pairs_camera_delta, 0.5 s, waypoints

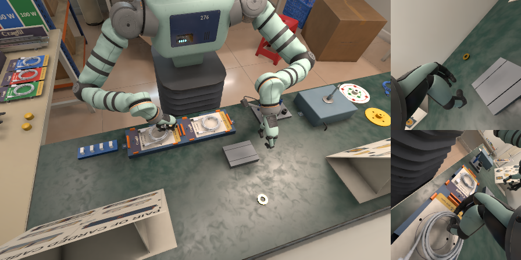R -114 4 832, -15 60 79, 96 -10 25, 2, tips 14 27 91, 16 46 91, 6 38 53. L 250 42 746, -2 59 81, -29 -78 56, 12, tips 14 -22 91, 14 -57 92, 5 -37 62. Base. Camera 723, 2 -59 -81

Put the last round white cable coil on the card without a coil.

R: position x=+1 y=+12 z=+17 rotation rx=-0.3 ry=+2.3 rz=+4.0 grip=-2 thumb thumb_x=+1 thumb_y=+7 thumb_z=-4 index index_x=+1 index_y=-5 index_z=-3 middle middle_x=+0 middle_y=+0 middle_z=+0 | L: position x=+0 y=+0 z=+0 grip=+1 thumb thumb_x=+0 thumb_y=+0 thumb_z=+0 index index_x=+0 index_y=+0 index_z=+0 middle middle_x=+0 middle_y=+0 middle_z=+0 | base forward=+0 left=+0 turn_left=+0.0
